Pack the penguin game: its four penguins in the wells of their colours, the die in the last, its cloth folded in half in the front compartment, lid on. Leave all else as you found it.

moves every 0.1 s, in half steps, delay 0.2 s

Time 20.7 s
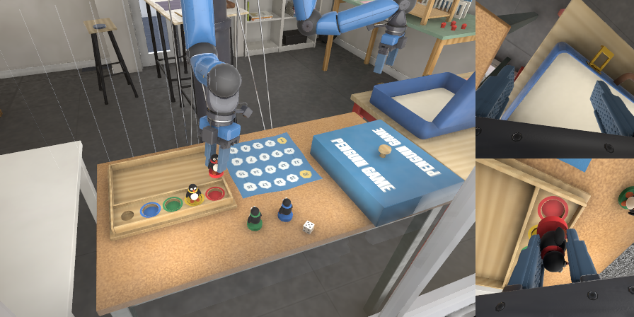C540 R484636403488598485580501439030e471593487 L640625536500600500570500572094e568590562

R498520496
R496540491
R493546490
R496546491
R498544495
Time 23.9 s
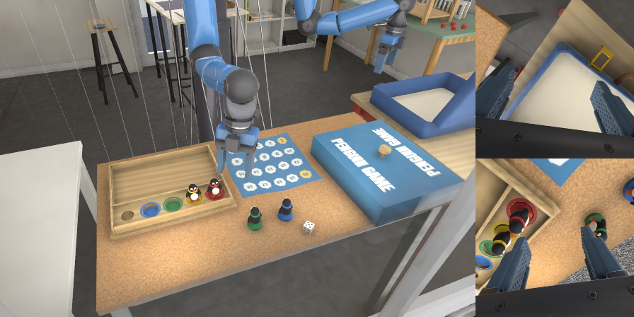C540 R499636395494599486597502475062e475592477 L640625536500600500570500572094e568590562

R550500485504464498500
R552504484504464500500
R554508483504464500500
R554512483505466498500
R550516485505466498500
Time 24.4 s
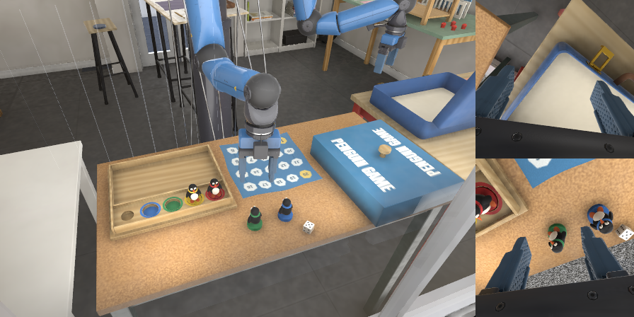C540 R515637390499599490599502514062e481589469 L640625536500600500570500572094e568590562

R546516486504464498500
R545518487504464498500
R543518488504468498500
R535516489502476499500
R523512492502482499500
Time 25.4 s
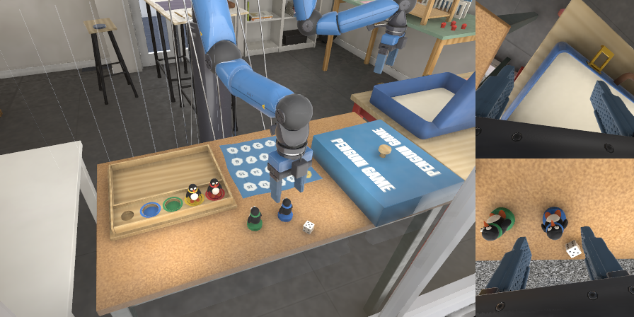C540 R530644386503600495587500549062e489584458 L640625536500600500570500572094e568590562

R501540497
R501552497
R502552495498500501500
R501544497
R500530500
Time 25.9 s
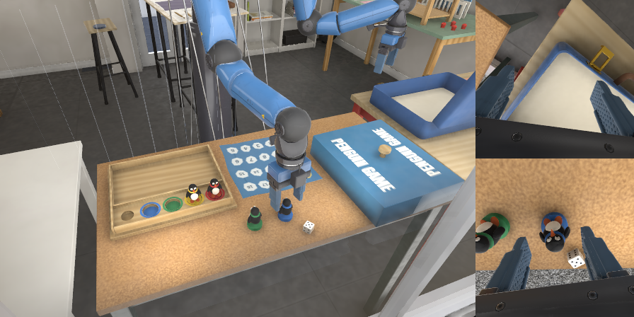C540 R531654385503600495587500549062e490583457 L640625536500600500570500572094e568590562

R500514500
hold
hold
R500498500500500500460
R500500500500500500460
R500500500500500500460
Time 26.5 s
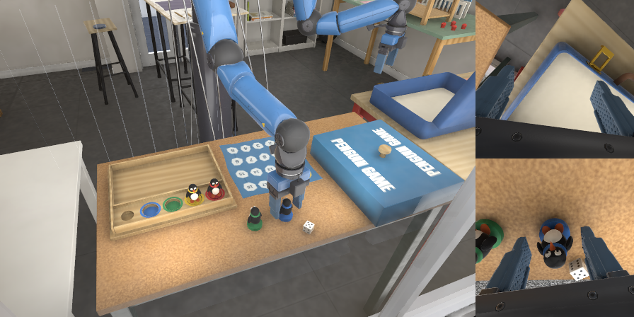C540 R531658385503600494587500549062e490583456 L640625536500600500570500572094e568590562

R498498501500500500460
R498498501500500500460
R500500500500500500490
R500500500500500500490
R500498500500500500490
hold
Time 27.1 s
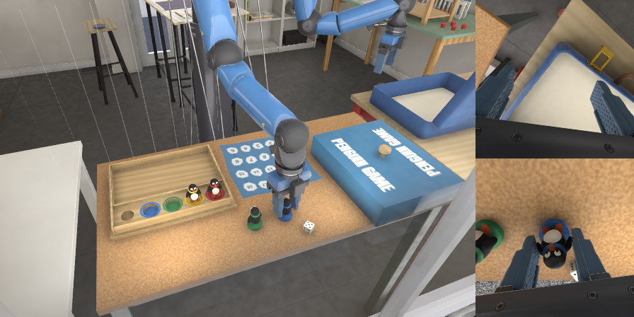C540 R531658385503600494587500549041e490583456 L640625536500600500570500572094e568590562

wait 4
R500476500
R500448500
R500422500
R495410502
R472414501501506502500
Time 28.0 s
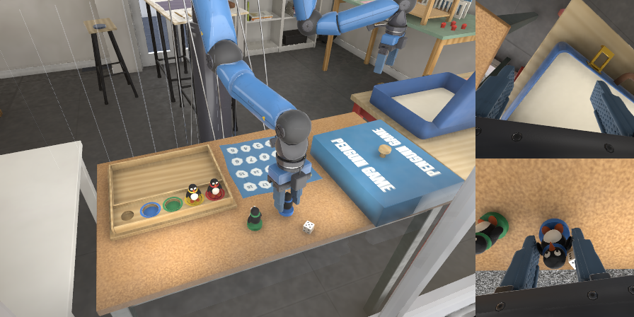C540 R531648385503600494587500549041e489584458 L640625536500600500570500572094e568590562

R445432500503514501500
R419464501502520499500
R402492502500524500500
R395502500501526502500
R395502500501526502500
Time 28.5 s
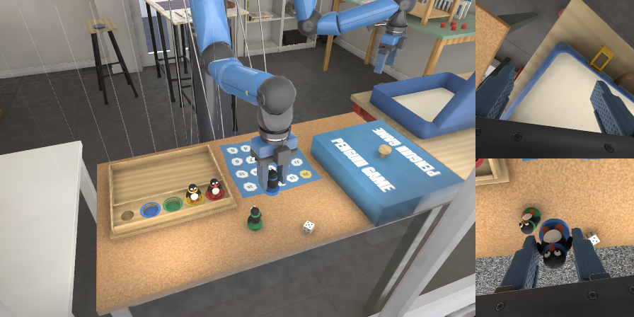C540 R511634385502600494594500534041e482587461 L640625536500600500570500572094e568590562

R396504502500526500500
R396504502500526500500
R396502502501524502500
R396502502501524502500
R397502499501526502500
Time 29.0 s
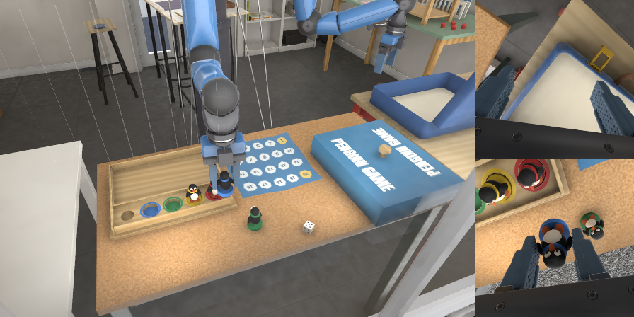C540 R485634385501600494599500513041e473589466 L640625536500600500570500572094e568590562

R397502499501526502500
R396502502500526500500
R396502502498526501500
R400502502499524503500
R407502502501522502500
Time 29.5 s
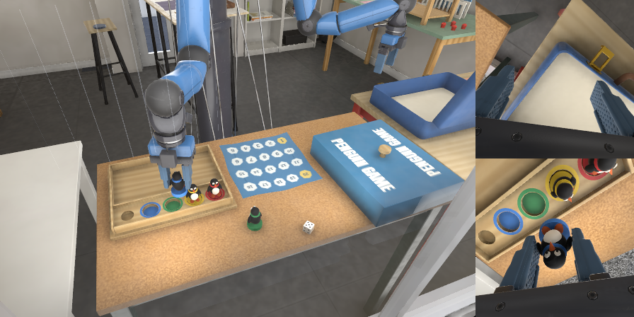C540 R454635385499600494599500486041e466589467 L640625536500600500570500572094e568590562

R428502499500518500500
R452500499500512500500
R477500502501506502500
hold
R500498500
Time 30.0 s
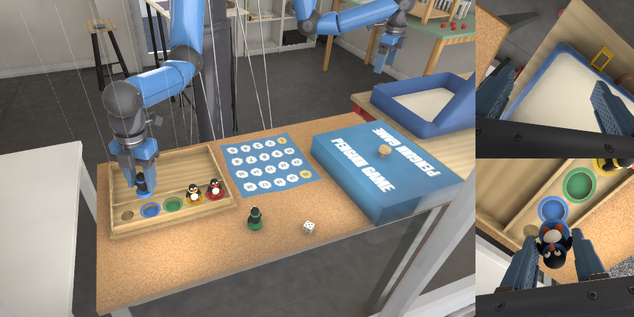C540 R439636385498600495597500474041e461588465 L640625536500600500570500572094e568590562

hold
hold
hold
R503518503
R506538504
R506548504
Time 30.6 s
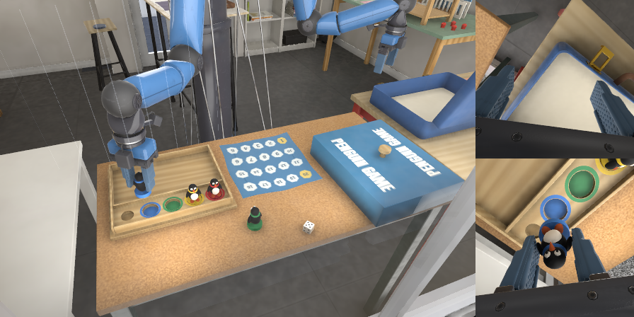C540 R440637385498600495597500474041e461588465 L640625536500600500570500572094e568590562

R503548503
R502544504
R501540502
R500530500
R500522500
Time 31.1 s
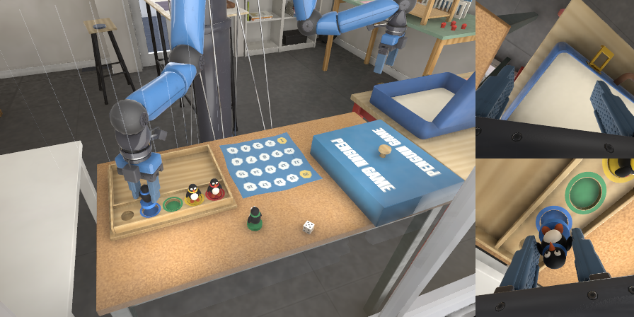C540 R441649386498600495597500474041e462589466 L640625536500600500570500572094e568590562

R500518500
R500516500
R500510500
hold
hold
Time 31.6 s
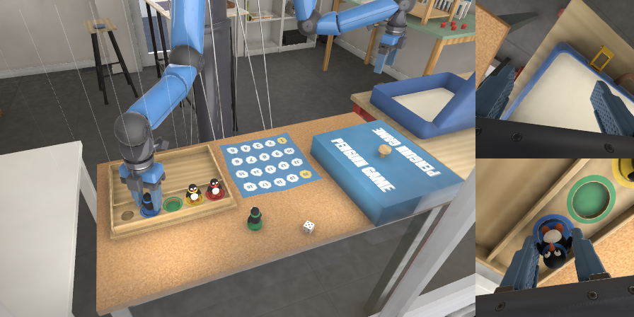C540 R441655386498600495597500474041e462589466 L640625536500600500570500572094e568590562

R498498501500500500510
R499500503500500500509
hold
hold
hold
hold
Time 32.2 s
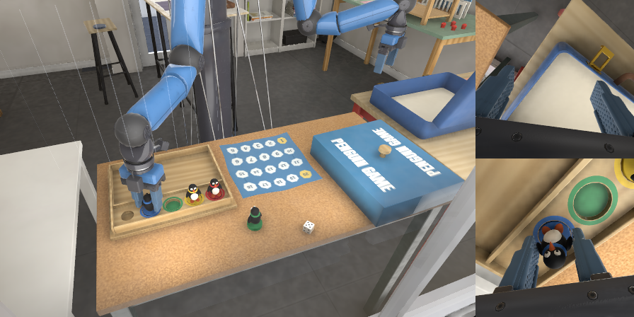C540 R440655386498600495597500474051e462589466 L640625536500600500570500572094e568590562

R500494500
R500476500
R502454499
R508430499
R519418498500498500512
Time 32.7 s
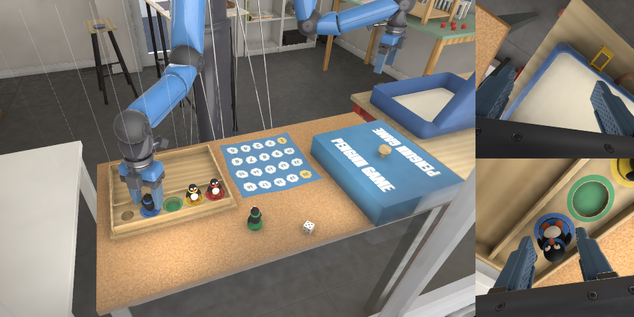C540 R441650386498600495597500474050e462589467 L640625536500600500570500572094e568590562

R548436494500488500500
R577462490500478500500
R594484489502476499500
R597496488502476499500
R597500488499476498500
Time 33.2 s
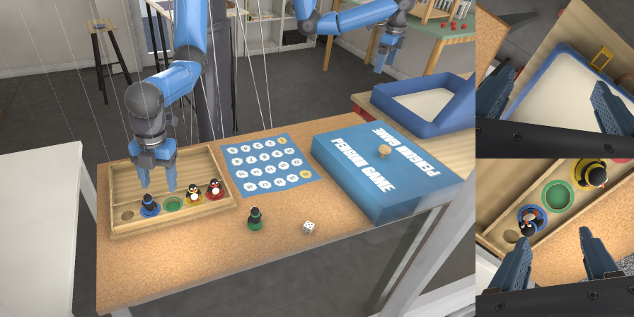C540 R456636384499600494599501487062e466589466 L640625536500600500570500572094e568590562

R598500490499474498500
R598502490499474498500
R598506490499476498500
R598514490500478500500
R595520489500476500500
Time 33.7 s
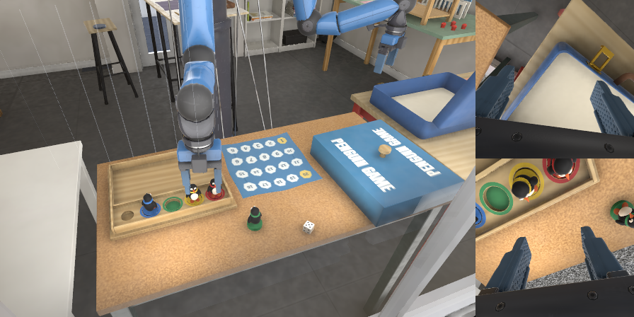C540 R483637381501600494599500511062e473588464 L640625536500600500570500572094e568590562

R590522491499476498500
R583524490499478498500
R564520491499484498500
R542514497499490498500
R520506500499494498500
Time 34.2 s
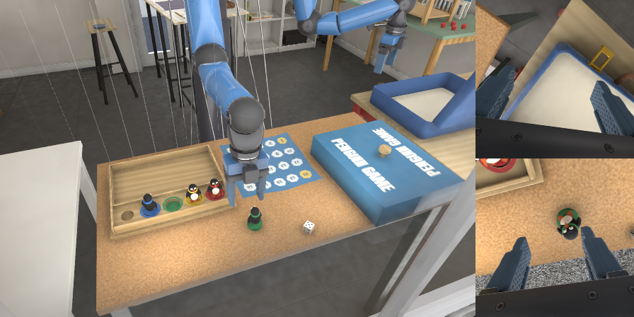C540 R508643379502600494595500532062e481586458 L640625536500600500570500572094e568590562

hold
hold
hold
R499520498
R500540496501500502500
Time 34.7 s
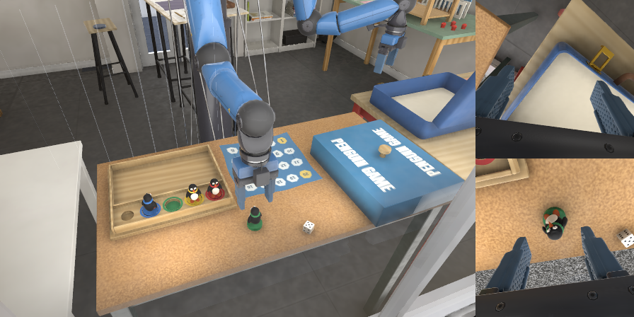C540 R509644379502600494594500533062e482585458 L640625536500600500570500572094e568590562

R501550493
R502554495
R501546497
R500530500500500500500
R500512500
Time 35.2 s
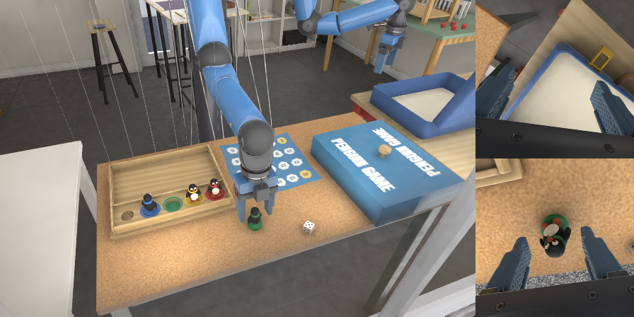C540 R510657377501600495594500533062e483584455 L640625536500600500570500572094e568590562

hold
hold
R500500500500500500460
R500500500500500500460
R500500500500500500460
hold
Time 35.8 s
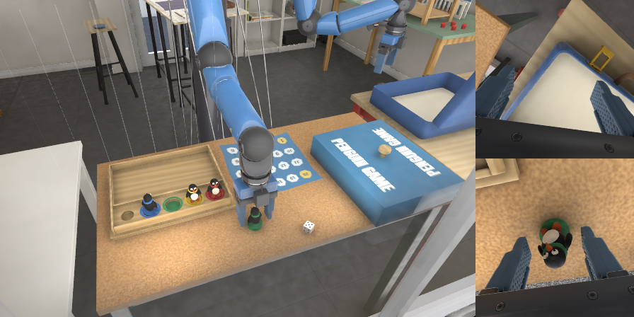C540 R510658377502600495594500533062e483584454 L640625536500600500570500572094e568590562

R498498501500500500460
R498498501500500500460
R500500500500500500490
R500500500500500500490
R500498500500500500490
hold
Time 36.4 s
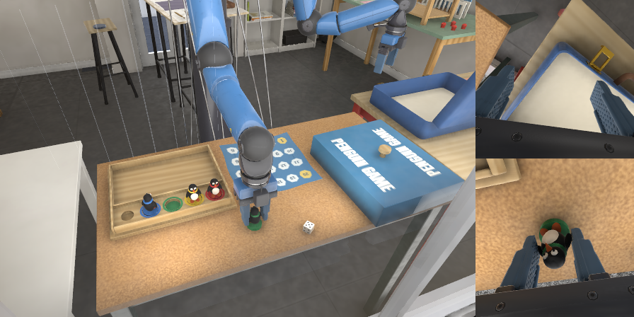C540 R510658377501600495594500533040e483584454 L640625536500600500570500572094e568590562

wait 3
R497474499
R490448493500502500500
R464440479500512500500
R433448466500524500500
R410460470500530500500
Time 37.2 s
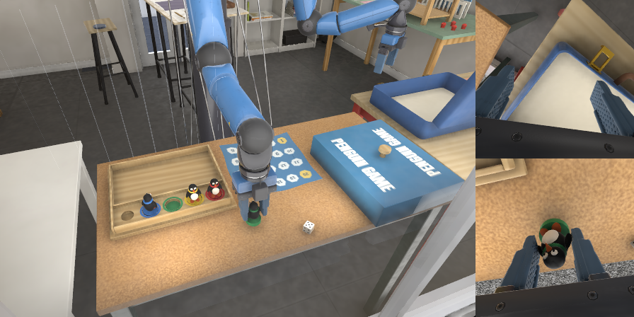C540 R506650375501600494596500530040e481584455 L640625536500600500570500572094e568590562

R399472483500532500500
R395476505500530500500
R398476521500528500500
R401478539501528502500
R407480552501526502500
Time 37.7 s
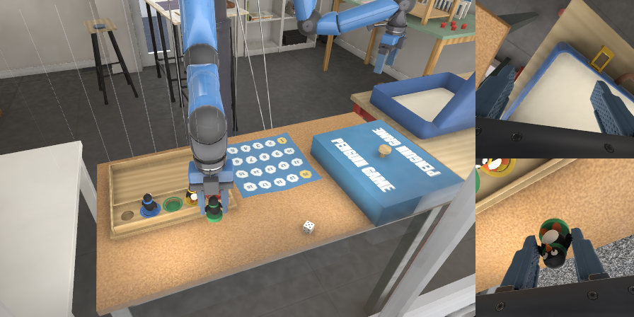C540 R479641373501600494600499501040e472585456 L640625536500600500570500572094e568590562

R415482559500524500500
R423484562500524500500
R440488553501518502500
R461492537501512502500
R481496517
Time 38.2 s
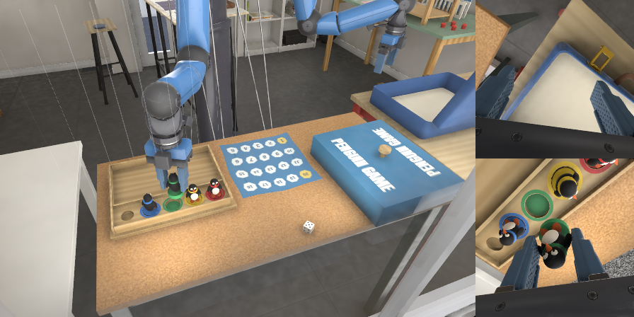C540 R457636388499600494598500479040e466590470 L640625536500600500570500572094e568590562

R495498504
hold
R500500500
R500504500
R499520503
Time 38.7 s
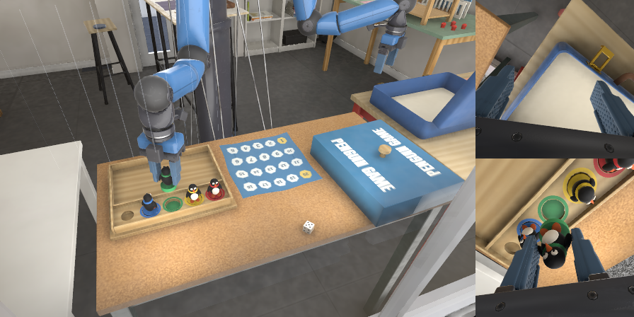C540 R455636390498600494597500477040e466591472 L640625536500600500570500572094e568590562

R500536504
R500544504
R502548504
R501546502
R501540502
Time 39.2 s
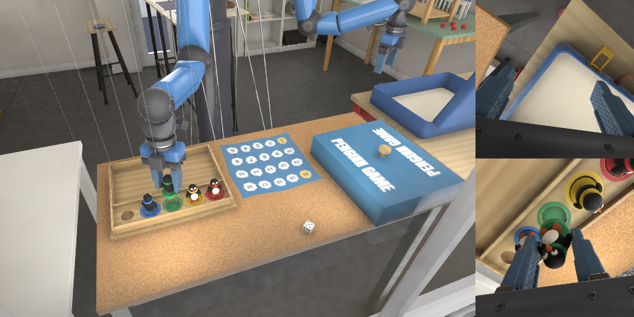C540 R455647391499600494597500477040e466591473 L640625536500600500570500572094e568590562

R498530501
R498524501
R500518500
R501516502
R500510500
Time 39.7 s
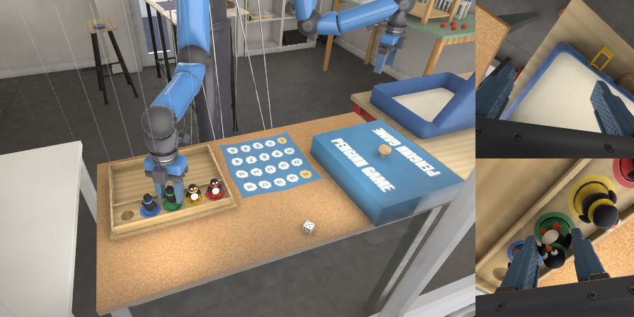C540 R454654391498600494597500477040e466591473 L640625536500600500570500572094e568590562

hold
hold
hold
R500500500500500500510
R500500500500500500509
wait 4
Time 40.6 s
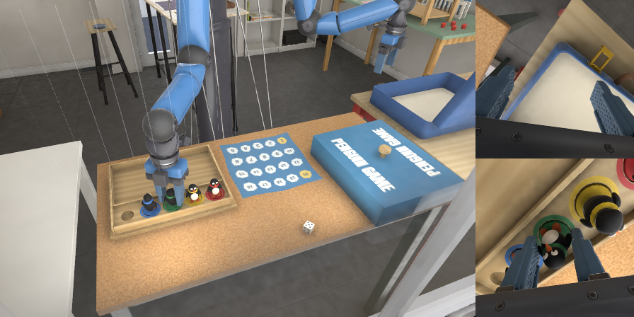C540 R454655391498600494597500477043e466591473 L640625536500600500570500572094e568590562

R501486502
R501462502
R504438500
R512418497
R530424493500492500500
